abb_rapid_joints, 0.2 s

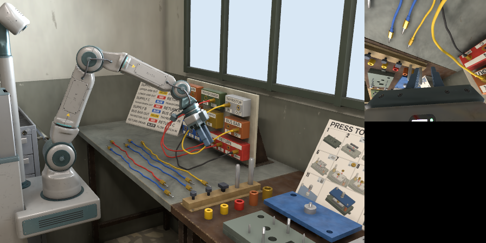R joints 7 16 -21 101 -14 37 37, 556 -286 157, 31 -42 -85, 80 60 0, 30. Torso joints 379. Base. Camera -266 -1459 611, 50 83 -25, 86 -51 0
MoveAbsJ [7.2,16.0,-20.6,100.8,-14.2,36.6,37.0], vmax, fine, tool0;
g_MoveTo 29.8;
Set_torso [379.5];
Set_base [0.0,0.0,0.0];

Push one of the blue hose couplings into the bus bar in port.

MoveAbsJ [2.4,15.6,-26.1,107.4,-21.6,34.7,52.9], vmax, fine, tool0;
